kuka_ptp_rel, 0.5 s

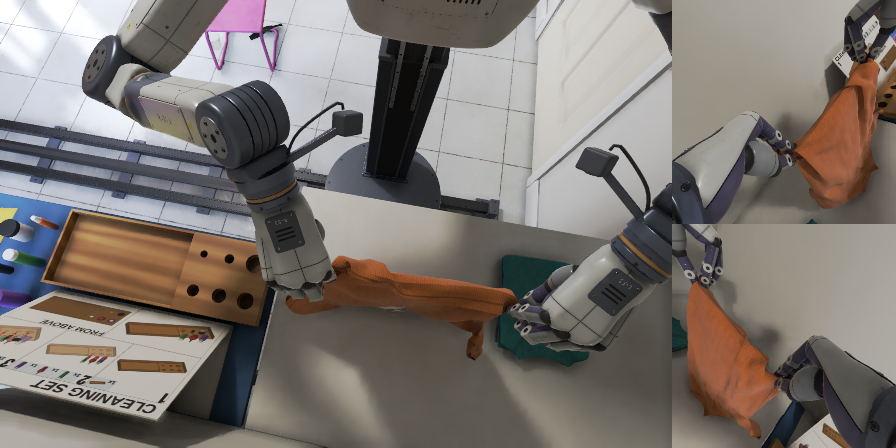R joints 49 40 -45 125 47 -78 40, 513 -83 382, 9 20 -98, 89 42 16, 0, tips 14 40 125, 22 51 126, 3 51 126, -13 47 122, -28 49 109. L joints 37 49 -27 124 58 -75 25, 514 175 383, 9 -20 -98, -88 44 -17, 0, tips 15 -38 125, 22 -52 126, 6 -52 126, -13 -47 121, -28 -49 109. Torso joints 850. Base. Camera 600 -39 893, -29 -8 -95, -19 98 -2

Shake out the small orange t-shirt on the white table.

R: PTP_REL {A1 6.13, A2 0.17, A3 4.37, A4 -0.06, A5 10.77, A6 -3.93, A7 -2.52}
L: PTP_REL {A1 7.63, A2 -0.17, A3 2.44, A4 -0.54, A5 9.46, A6 -5.68, A7 -0.59}
